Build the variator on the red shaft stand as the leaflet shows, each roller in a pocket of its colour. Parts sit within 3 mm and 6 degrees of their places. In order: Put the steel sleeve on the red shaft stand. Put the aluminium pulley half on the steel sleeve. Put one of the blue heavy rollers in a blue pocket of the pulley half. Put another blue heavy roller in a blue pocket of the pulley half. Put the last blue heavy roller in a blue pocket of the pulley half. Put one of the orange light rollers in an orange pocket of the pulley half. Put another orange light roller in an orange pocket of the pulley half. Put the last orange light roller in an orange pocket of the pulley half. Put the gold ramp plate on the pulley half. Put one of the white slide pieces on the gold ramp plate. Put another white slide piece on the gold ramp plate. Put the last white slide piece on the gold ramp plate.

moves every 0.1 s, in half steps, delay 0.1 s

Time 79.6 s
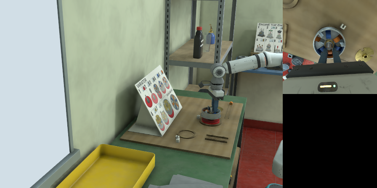C519 R607675683500600501483499599018e700604683

R517454525501504506500
R536470551504510512500
R553494576506518520509
R562506589507522526500
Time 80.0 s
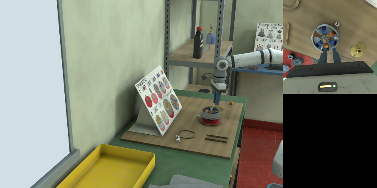C519 R612668691493600503489496599018e712600685

R564510590508522529500
R562512589506520528500
R564512590505520529500
R562514589505520529500
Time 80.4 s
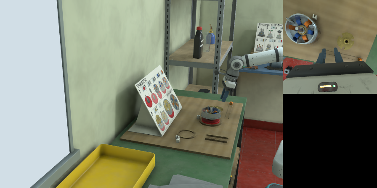C519 R626670711473596510507492599027e734598683

R562512589503520528500
R561512591502520530500
R561516591502520530500
R558522589501520529500
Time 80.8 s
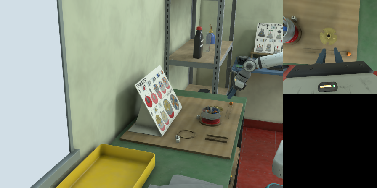C519 R640673730454587517523494597027e747599676

R549530583499518528500
R530542564499512521500
R509550541500508512500
R493548522501504506500
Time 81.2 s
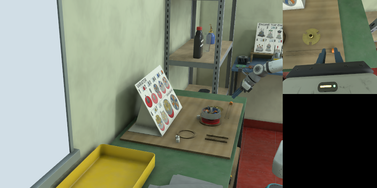C519 R649681746441578521534500594027e744599674

R491538511
R492524505
R494510501
R498502499
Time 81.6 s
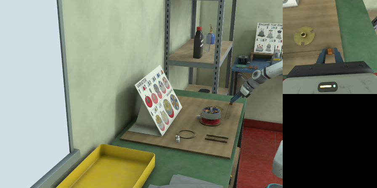C519 R647688748440577523535500594027e741598677

hold
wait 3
R500500500500500500485
hold
hold
